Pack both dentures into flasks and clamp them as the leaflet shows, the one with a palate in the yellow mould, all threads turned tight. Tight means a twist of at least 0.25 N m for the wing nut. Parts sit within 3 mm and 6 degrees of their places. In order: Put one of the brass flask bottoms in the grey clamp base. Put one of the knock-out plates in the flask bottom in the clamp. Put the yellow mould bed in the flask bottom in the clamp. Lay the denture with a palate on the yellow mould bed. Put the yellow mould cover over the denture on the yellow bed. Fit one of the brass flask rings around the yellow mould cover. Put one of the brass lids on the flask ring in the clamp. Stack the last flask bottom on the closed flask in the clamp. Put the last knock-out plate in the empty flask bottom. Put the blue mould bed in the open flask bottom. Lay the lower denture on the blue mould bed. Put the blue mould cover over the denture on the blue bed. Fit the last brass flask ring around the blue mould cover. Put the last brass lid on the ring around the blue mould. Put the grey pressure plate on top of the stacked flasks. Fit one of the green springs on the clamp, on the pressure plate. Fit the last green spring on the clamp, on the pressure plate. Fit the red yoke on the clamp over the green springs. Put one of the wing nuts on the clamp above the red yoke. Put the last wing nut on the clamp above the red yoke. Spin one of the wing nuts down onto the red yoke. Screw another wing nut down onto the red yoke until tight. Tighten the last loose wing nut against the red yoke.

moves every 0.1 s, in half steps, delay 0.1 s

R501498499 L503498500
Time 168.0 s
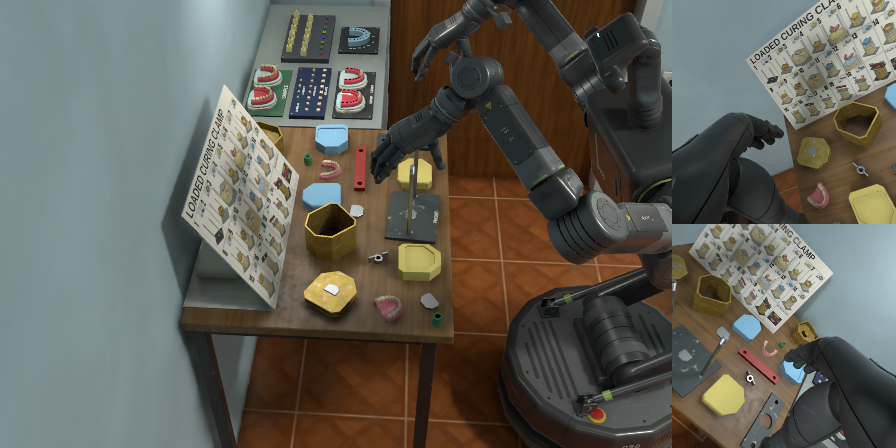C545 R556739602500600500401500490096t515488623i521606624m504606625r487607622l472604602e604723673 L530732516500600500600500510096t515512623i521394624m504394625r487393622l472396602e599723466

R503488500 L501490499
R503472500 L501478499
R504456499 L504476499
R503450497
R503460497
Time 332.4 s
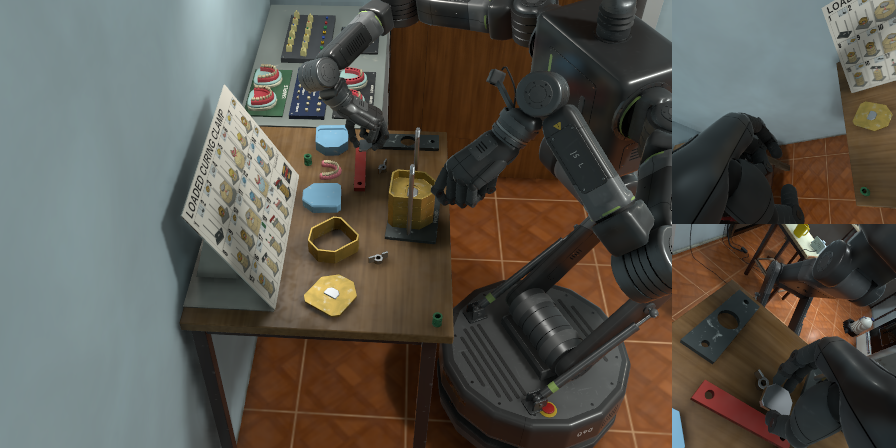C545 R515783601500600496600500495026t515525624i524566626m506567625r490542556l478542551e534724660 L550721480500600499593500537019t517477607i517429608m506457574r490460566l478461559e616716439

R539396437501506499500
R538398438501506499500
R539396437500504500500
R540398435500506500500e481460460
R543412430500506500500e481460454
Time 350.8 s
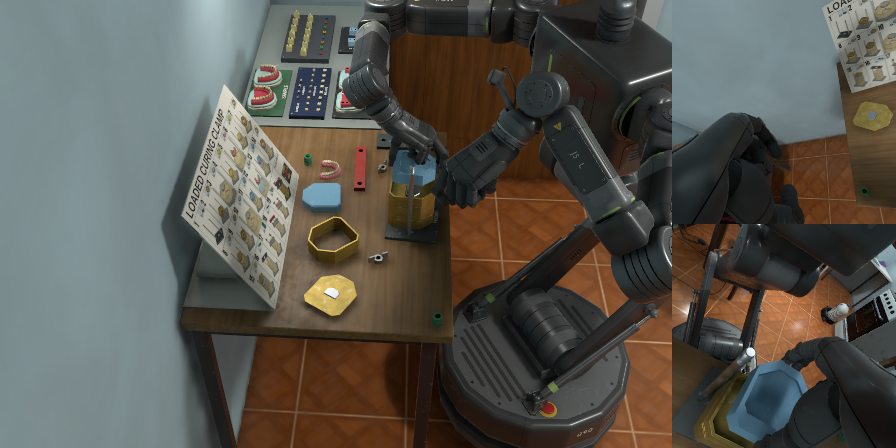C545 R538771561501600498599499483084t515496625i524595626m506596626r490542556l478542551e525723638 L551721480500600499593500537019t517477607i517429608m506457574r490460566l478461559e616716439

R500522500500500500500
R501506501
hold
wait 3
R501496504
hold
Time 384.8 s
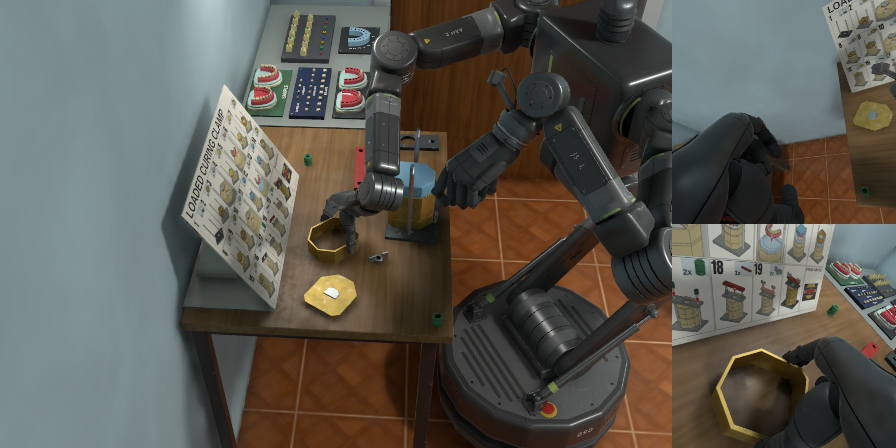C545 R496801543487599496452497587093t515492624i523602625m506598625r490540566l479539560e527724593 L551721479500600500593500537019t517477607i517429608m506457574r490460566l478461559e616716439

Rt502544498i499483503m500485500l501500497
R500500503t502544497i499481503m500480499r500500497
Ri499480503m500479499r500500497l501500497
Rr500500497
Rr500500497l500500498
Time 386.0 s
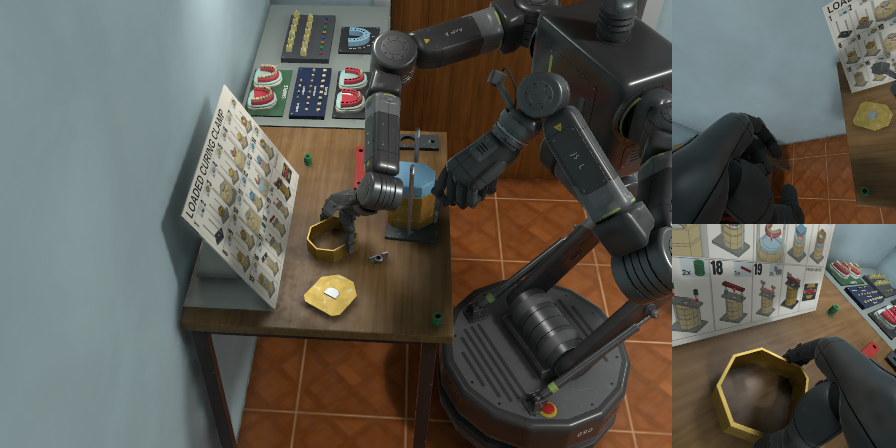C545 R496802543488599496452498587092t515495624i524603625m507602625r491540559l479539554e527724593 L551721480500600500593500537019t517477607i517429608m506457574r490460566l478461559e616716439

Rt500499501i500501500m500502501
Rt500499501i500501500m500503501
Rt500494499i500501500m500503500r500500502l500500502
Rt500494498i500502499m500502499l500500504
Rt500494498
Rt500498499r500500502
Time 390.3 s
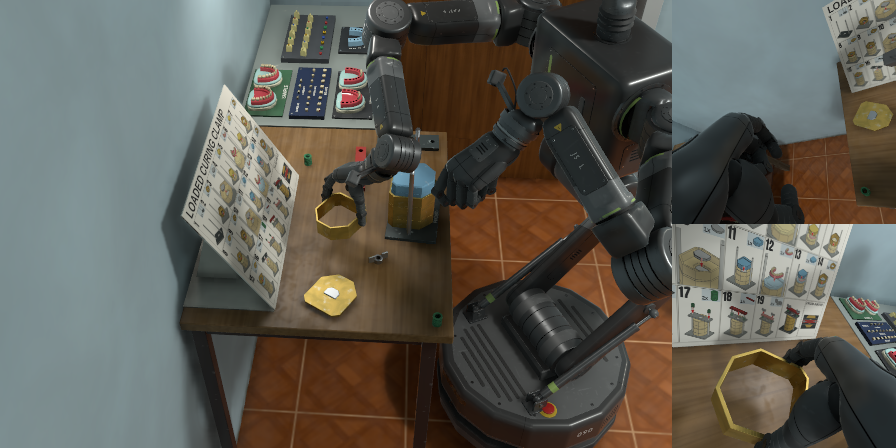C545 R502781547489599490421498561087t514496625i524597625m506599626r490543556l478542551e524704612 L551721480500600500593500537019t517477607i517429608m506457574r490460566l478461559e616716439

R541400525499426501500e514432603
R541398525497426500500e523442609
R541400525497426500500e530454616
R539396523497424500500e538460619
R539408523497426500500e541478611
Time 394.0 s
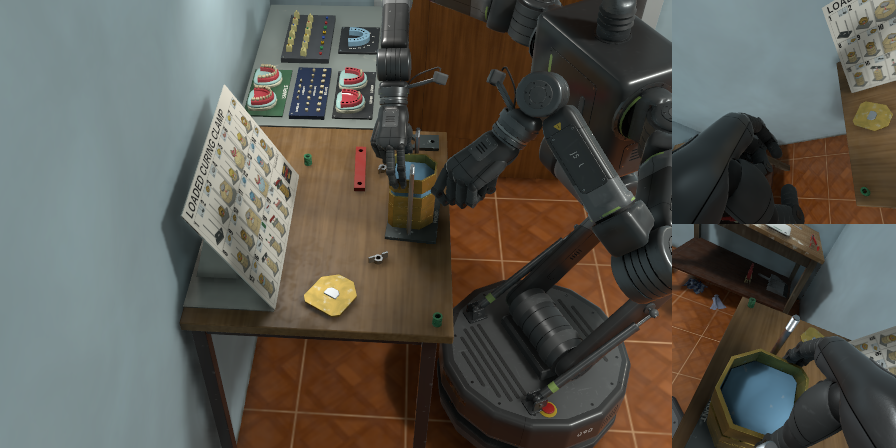C545 R533773563519598491472496404087t514495625i523597625m506599626r490543556l478542551e538711667 L550721480500600499593500537019t517477607i517429608m506457574r490460566l478461559e616716439

R501506501
R503508500
R503508500
hold
R501500501
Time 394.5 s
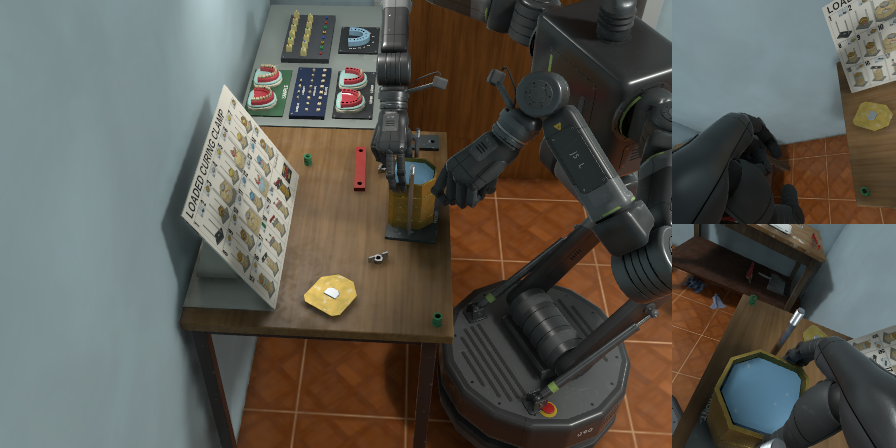C545 R533776563519598491472496404087t514495625i524597625m506598625r490543556l478542551e538712667 L551721480500600499593500537019t517477607i517429608m506457574r490460566l478461559e616716439

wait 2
R501500501t501517502i499488501m500490500
Rt499500500i499500500m500500501
Rt500499500i500501500m500501500
Rt500499500i500502500m500502500
Ri500502500m500502500
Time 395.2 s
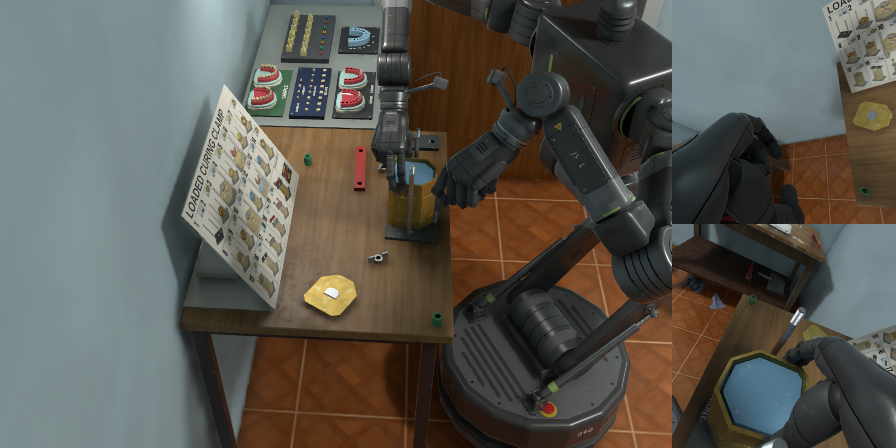C545 R533776563519598491472496404093t515492624i524599625m506600626r490543556l478542551e538712667 L551721480500600499593500537019t517477607i517429608m506457574r490460566l478461559e616716439

Rt500499500i500502501m500502500
Rm500502500
hold
R503480500 L491512506500498500500t500501500e500496500
R503448500 L474536514500492500500e496492501
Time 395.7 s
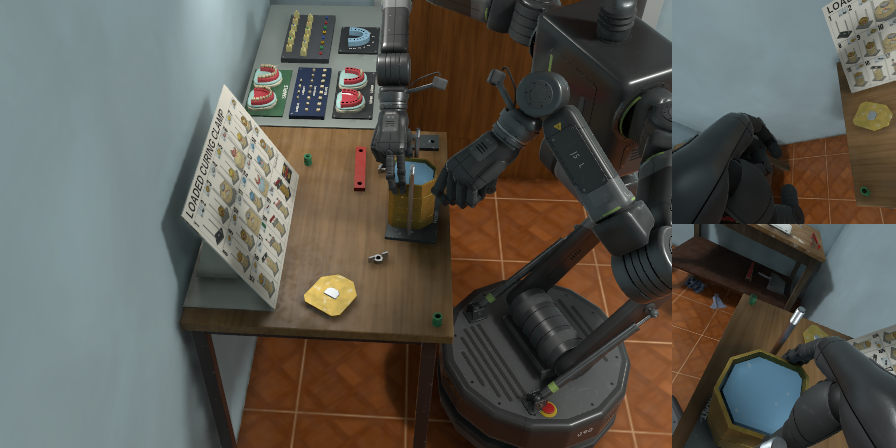C545 R533775563519598491472496404096t515490624i524602626m506603626r490543556l478542551e538712667 L550722480500600500593500537019t517477607i517429608m506457574r490460566l478461559e616716439

R500410500t500501500e510462507 L456562521500486500500e486492505
R500384500i500502499r500499502l500499501e513454507 L439584526500482500500e466510514
R500368503t500499500m500501500r500498506l501498505e514452509 L430594529501480501500
R500366508501502501500t500499500r500498504l500498504e515458510 L427600532501480501500
R492388535503518503500i500501500r500498507l501499506e531468529 L430600532501480501500
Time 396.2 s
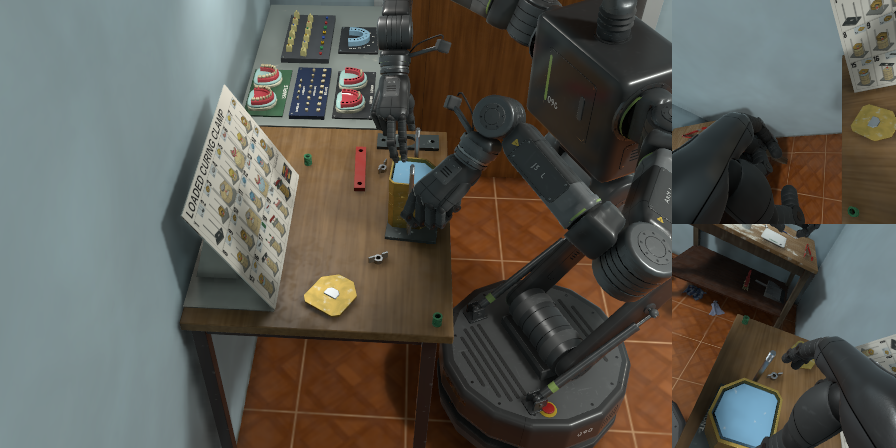C545 R533747564518598491471496404096t515490624i524603625m506604626r490541560l478540555e541702669 L535742486500600500586500550019t517477607i517429608m506457574r490460566l478461559e607720443

R483428578504542507500r500499505 L429600533500480500500
R475464611506560509500l501500504 L430600534501480501500
R472488626508566509500r500500502 L430598534500478503500
R469498628511568509500 L429600533500478503500
R467502627513570507500 L429600530500478500500
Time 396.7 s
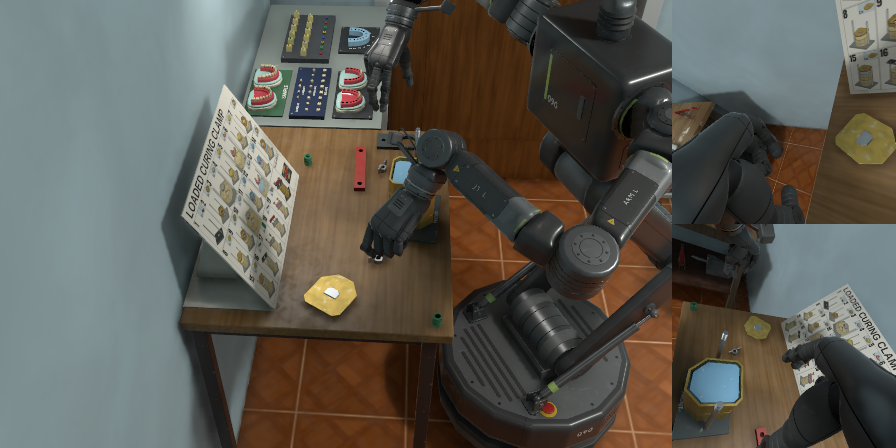C545 R526738589507599490431498428096t515490624i524604625m506604626r490540566l479539560e559706686 L517768495500600501576500565019t517477607i517429608m506457574r490460566l478461559e592732455

R466502625514570506500 L428602529501480501500e448542567
R466500623514568506500 L428600529500480503500e450538571
R470500610513560504500 L429598527500480503500e452540580
R476500587510548502500 L430600529501478501500e452542591
R487498555508532500500 L442588526501482501500e464534586
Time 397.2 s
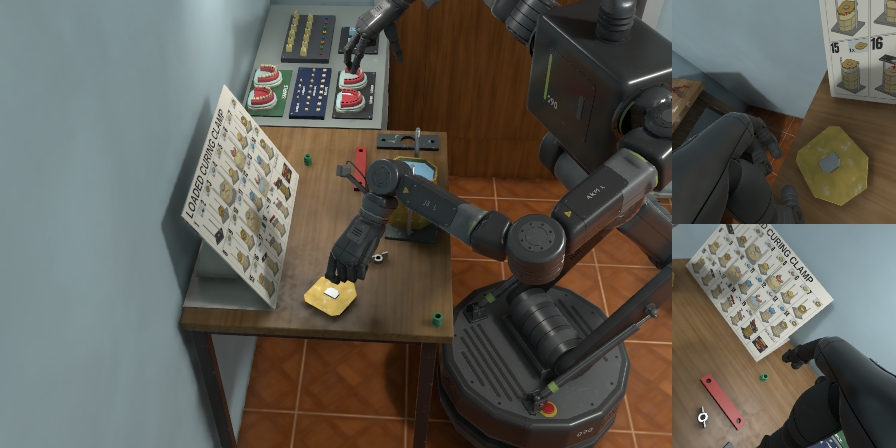C545 R518738618500600497404499473096t515490624i524604625m506604626r490540566l479539560e572716694 L498793502500600501563499578019t517477607i517429608m506457574r490460566l478461559e579742475

R494500523 L460572516501488501500e475528566
L479546507500494503500e487518541
R503498497 L493522501
hold
hold
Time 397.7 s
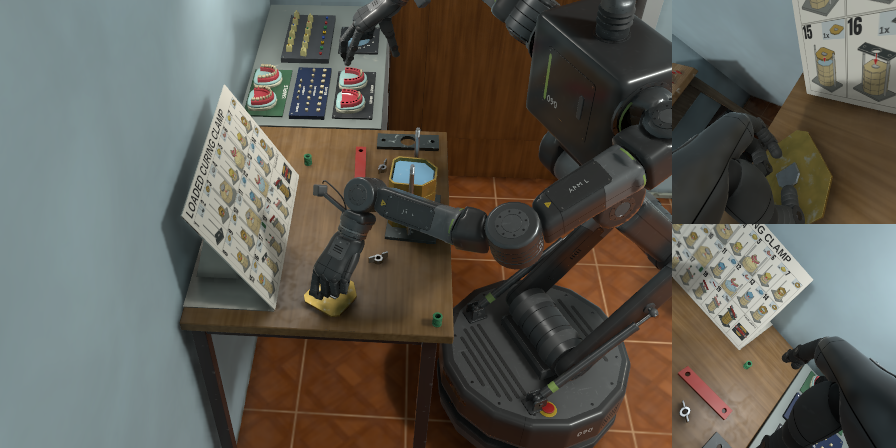C545 R517738621500600500402500480096t515490624i524604625m506604626r490540566l479539560e572716694 L492804504499600501559500581019t517477607i517429608m506457574r490460566l478461559e576746484

L503498500
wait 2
R501498496
hold
R501498496
hold
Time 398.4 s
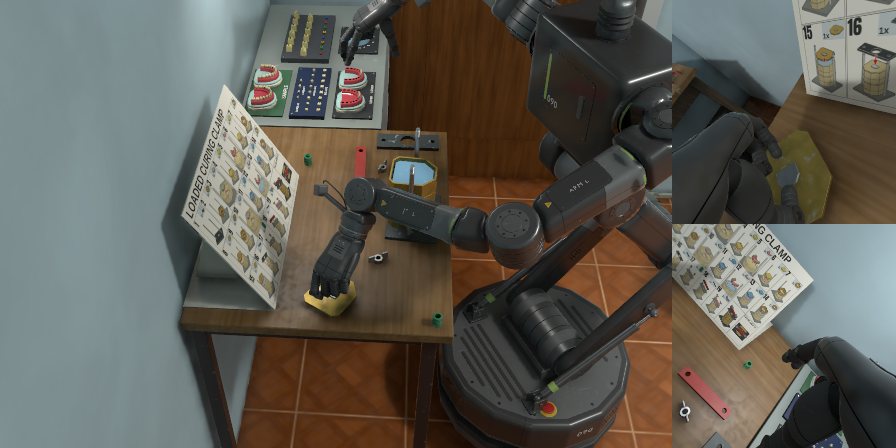C545 R516738621500600500402500480096t515490624i524604625m506604626r490540566l479539560e572716694 L492804505499600501559500581019t517477607i517429608m506457574r490460566l478461559e576746484

hold
hold
L501508499500498500500
L501518499
L503516500
hold
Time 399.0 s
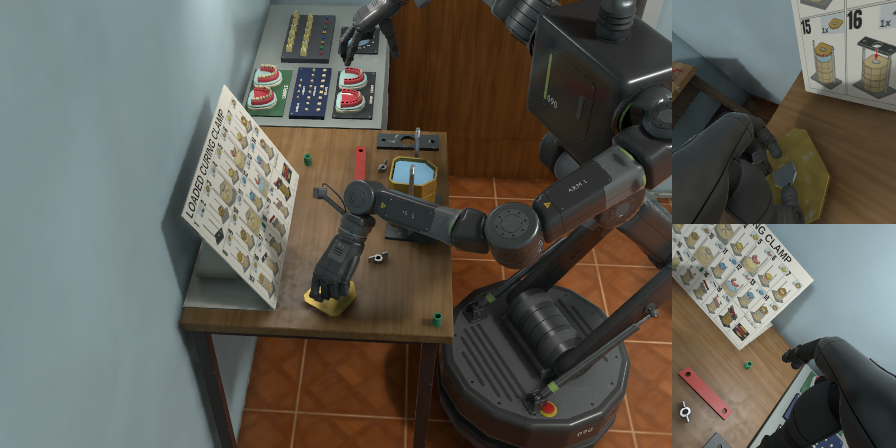C545 R516739621500600500402500480096t515490624i524604625m506604626r490540566l479539560e572715694 L492807504499600501558500581019t517477607i517429608m506457574r490460566l478461559e576747485

hold
L501498499
hold
L500500500501500499500
L500504500
L501506499
L501506499
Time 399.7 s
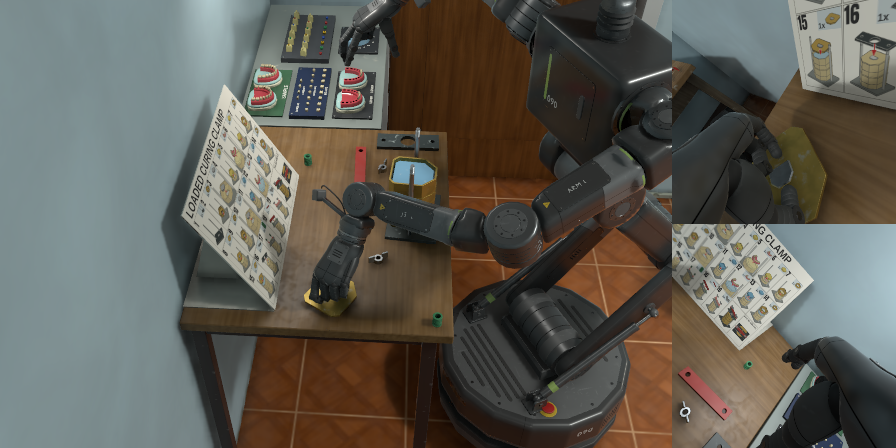C545 R516739621500600500402500480096t515490624i524604625m506604626r490540566l479539560e572715694 L492807505500600501558499581019t517477607i517430607m506457574r490460566l478461559e576748486

L503506500i500499500
L501498499
Li500499501
L501498499
hold
hold
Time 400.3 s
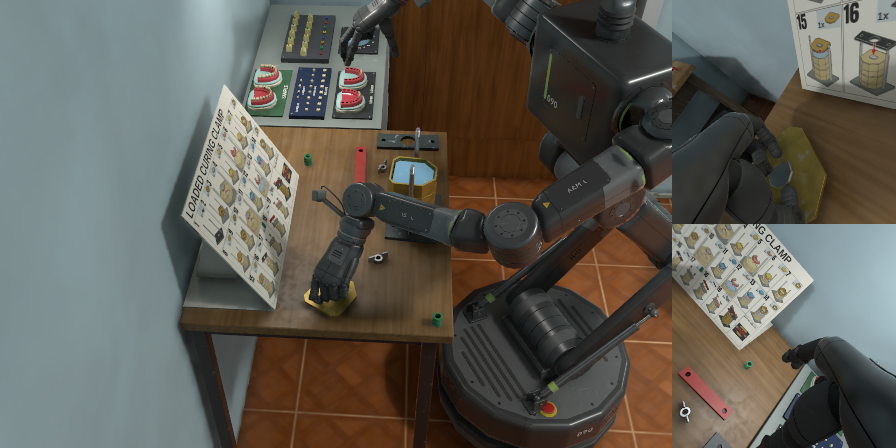C545 R516739621500600500402500480096t515490624i524604625m506604626r490540566l479539560e572715694 L492807505500600501558499581020t517477607i517429607m506457574r490460566l478461559e576748486

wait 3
L503500500t500496500i500503501
Lt500495499i500505500
hold
Lt501497500i501505500
L501500499i501505500
hold
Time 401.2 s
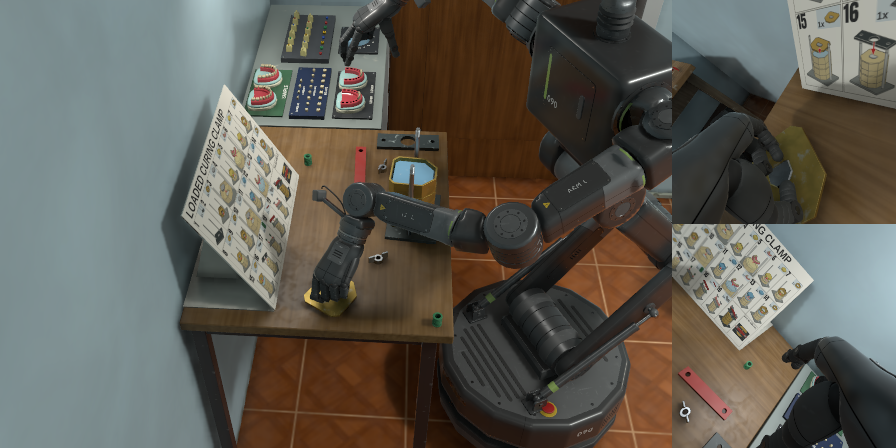C545 R516739621500600500402500480096t515490624i524604625m506604626r490540566l479539560e572715694 L492808505500600501558499581011t518472606i518436607m506457574r490460566l478461559e576748486

Lt500498500i500504501
Lt500497500i500499501
L503502500t500499500i499500500
Lt500493496i501508496m500500499r500500499l501499499
Lt501486493i503515492m500500497r500500497l501500497
Lt502481490i504520489l501500497
Lm500500497r500500497l501500497
Lt501479489i503520488m500500497r500500497l501500497
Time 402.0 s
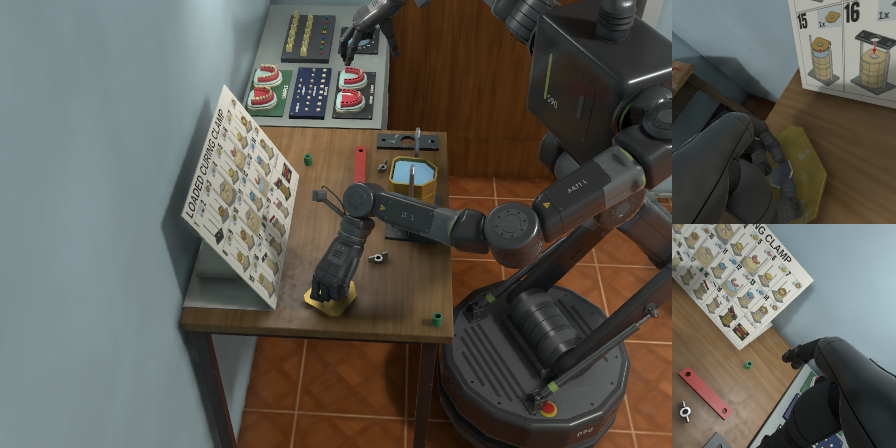C545 R516738621500600500402500480096t515490624i524604625m506604626r490540566l479539560e572715694 L492808504499600501558499581009t518471607i519437608m506457571r490460563l479461557e576748486

Lm500500497
Lm500500497r500500497l500500498
hold
L501498499m500500497r500499497l500499498
hold
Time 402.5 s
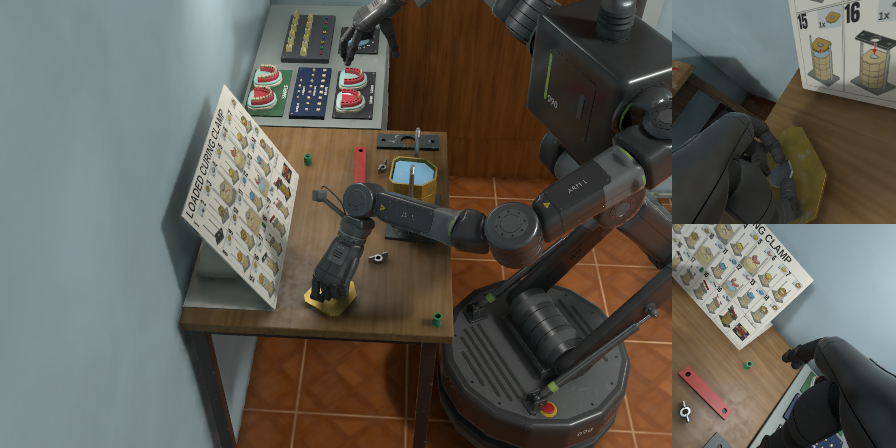C545 R516739621500600500402500480096t515490624i524604625m506604626r490540566l479539560e572715694 L492807505500600501558499581009t518470607i519437608m506456567r490460559l479461553e576748486

L503494500m500500497
L504484501t502479488m500499498r499499499l500499499
L504470504501502501500
L510448513501508501500
L522430526500516500500m500499499r500499499l500499499
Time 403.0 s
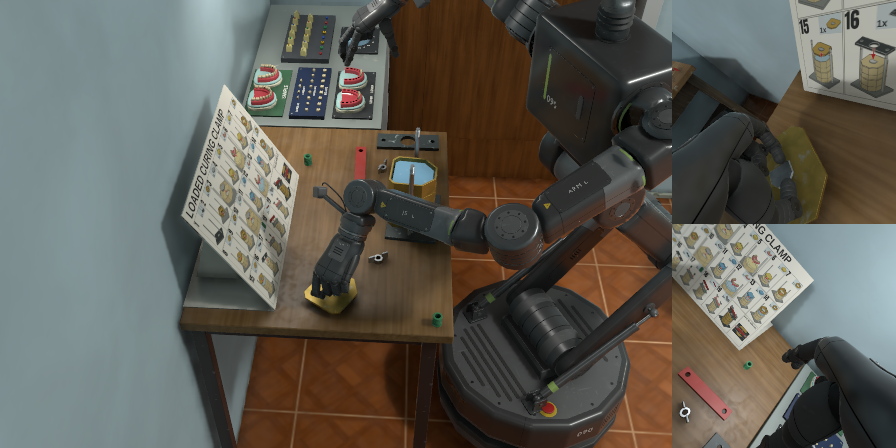C545 R516739621500600500402500480096t515490624i524604625m506604626r490540566l479539560e572715694 L493803506500600502560499580009t518471607i519438608m506455564r490459557l479459552e576746483

L535412541500524500500
L543402553500530500500e503464466
L550396560500534500500e502458470
L552398561500534500500e499456476
L552396564500536500500
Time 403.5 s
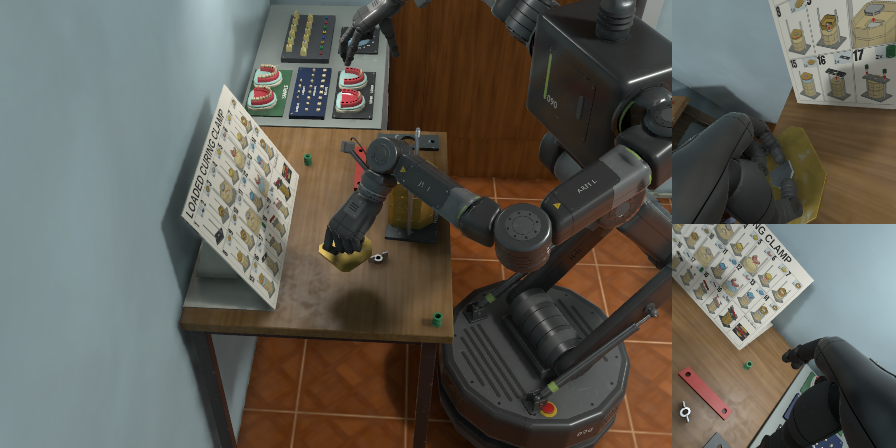C545 R516738621500600500402500480096t515490624i524604625m506604626r490540566l479539560e572715694 L503780519500600502578499563009t518471608i519438608m506455563r490458556l478458551e578738475

L552398564501536499500
L552396564501536499500
L550398563500536500500e489438500
L553400566500536500500e487424501
L554404567500538500500e489414506
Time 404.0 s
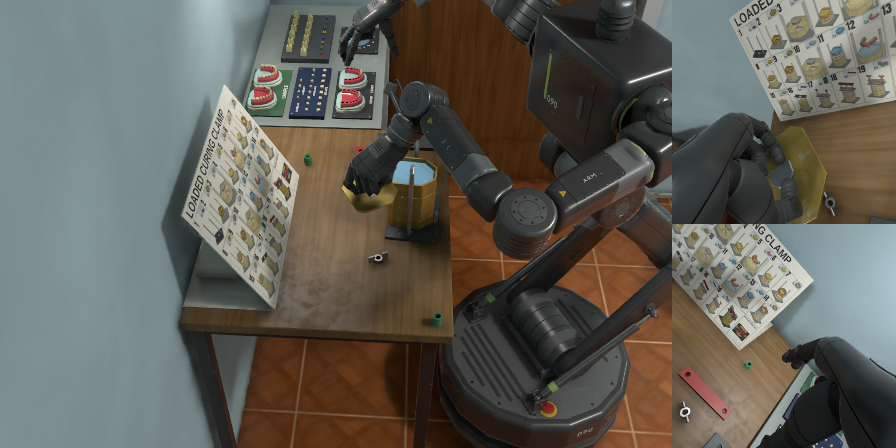C545 R516738621500600500402500480096t515490624i524604625m506604626r490540566l479539560e572715694 L516756535500600502593499536009t518471608i519438608m506455563r490458556l478458551e575725474

L563420576501542499500e490424510
L568438584501548499500e488448520
L574466593501550499500e485476528
L575486594500552500500e483494537
L561528574500542500500e487518527
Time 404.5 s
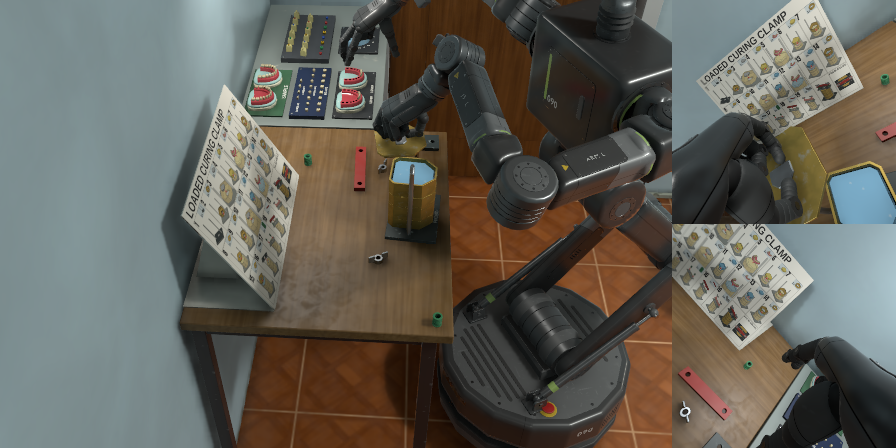C545 R516738621500600500402500480096t515490624i524604625m506604626r490540566l479539560e572715694 L532744556502600501600499496009t518471608i519438608m506455563r490458556l478458551e572714479

L538576544501526499500e494546514
L517602520501512499500e501562501
L507602504e506562497
L503580500e506548500
L503556500e504532499
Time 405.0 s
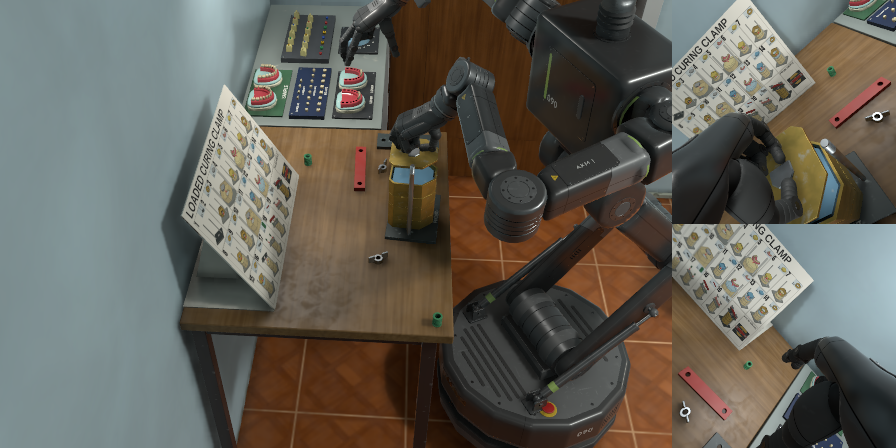C545 R516739621500600500402500480096t515490624i524604625m506604626r490540566l479539560e572715694 L537766563502600501599498484009t518471608i519438608m506455563r490458556l478458551e573727480

L503528500
L501510499
hold
hold
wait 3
L503494497
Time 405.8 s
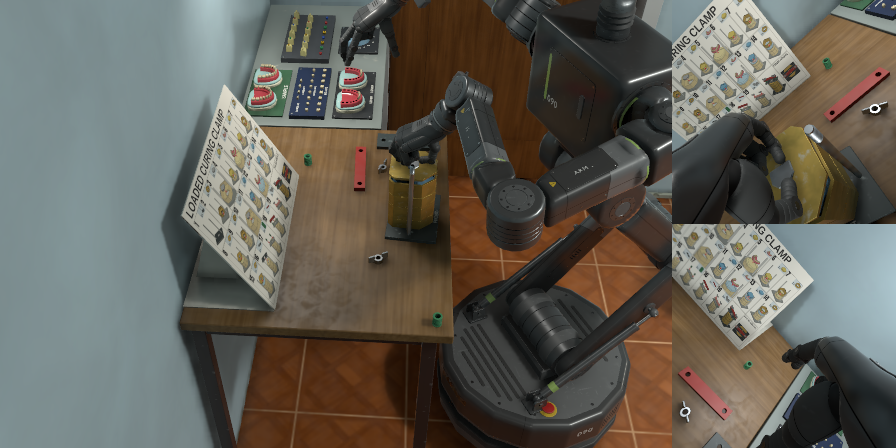C545 R516739621500600500402500480096t515490624i524604625m506604626r490540566l479539560e572715694 L538770563502600501599498484009t518471608i519438608m506455563r490458556l478458551e573729480

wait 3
L501498499
L501500499497504500500
L504504499496506501500
L504504499
L504504499
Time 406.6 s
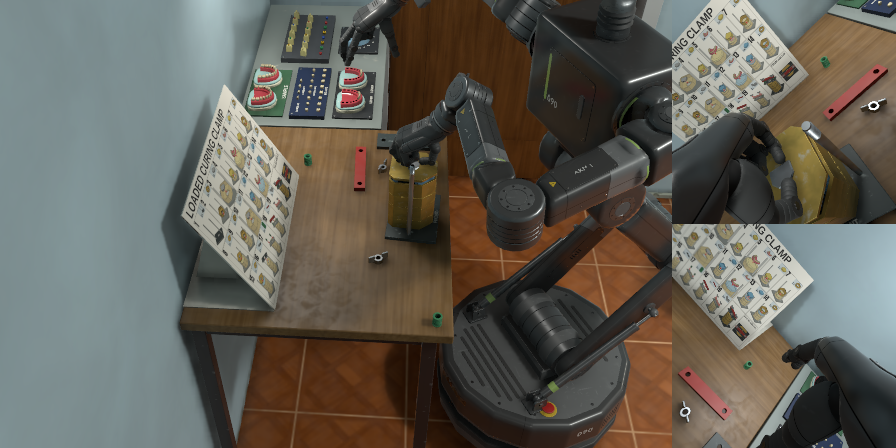C545 R516739621500600500402500480096t515490624i524604625m506604626r490540566l479539560e572715694 L538771563502600499598498481009t518471608i519438608m506455563r490458556l478458551e573729480

L501504499
L501504499
hold
hold
hold
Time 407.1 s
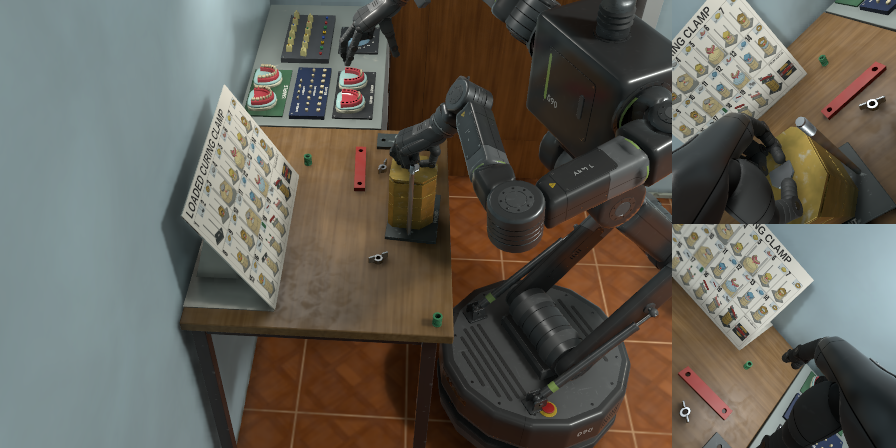C545 R516739621500600500402500480096t515490624i524604625m506604626r490540566l479539560e572715694 L538773563502600499598498481009t519471608i519438608m506455563r490458556l478458551e573730480

hold
L501498499
L501500499
hold
L503500497
hold
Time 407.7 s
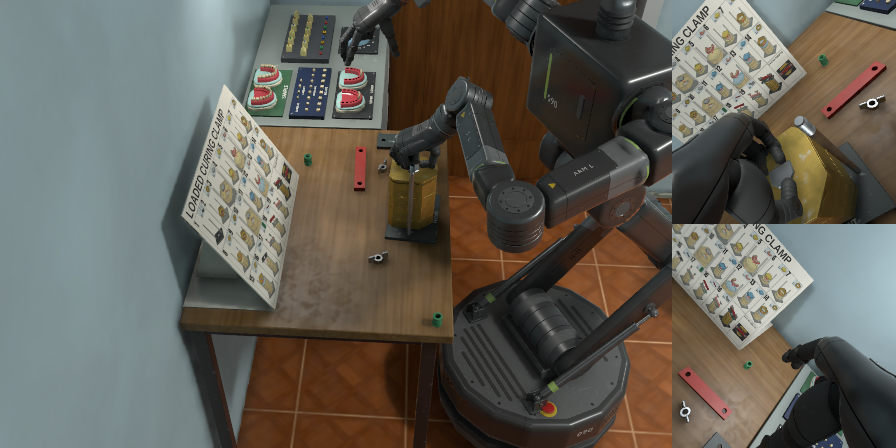C545 R516738621500600500402500480096t515490624i524604625m506604626r490540566l479539560e572715694 L538773563502600499598498481009t519470608i519438608m506455563r490458556l478458551e573730480

L501496499
hold
hold
hold
hold
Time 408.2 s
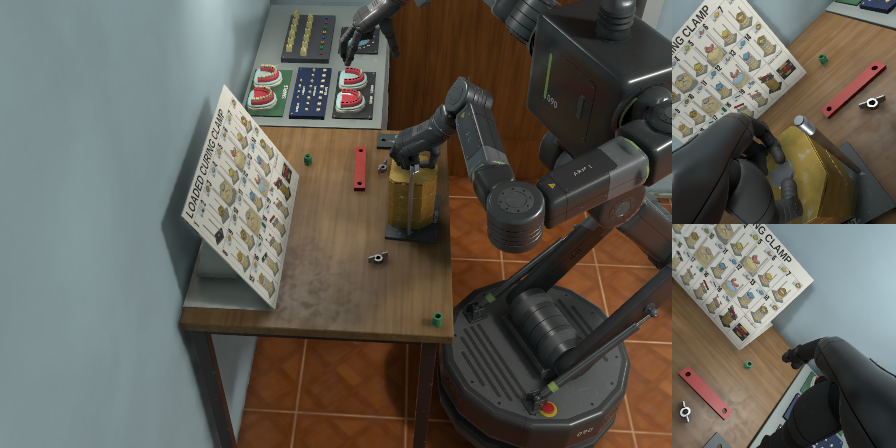C545 R516739621500600500402500480096t515490624i524604625m506604626r490540566l479539560e572715694 L538773563502600499598498481009t519470608i519438608m506455563r490458556l478458551e573731480

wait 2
L501494496500502500500
hold
L501496496500502500500
hold
L501500499
